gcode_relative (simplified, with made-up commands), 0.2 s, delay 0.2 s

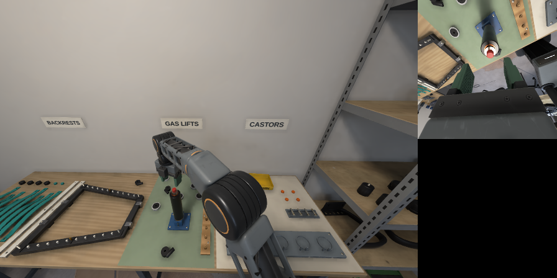R 470 341 315, 0 0 -100, -38 -92 0, 60. Base. Camera 31 168 766, 87 2 -49, 2 -100 0

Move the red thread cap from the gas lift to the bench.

G91 G1 X-0.9 Y-2.4 Z-11.2 A0.0 B0.0 C0.0 S30.0
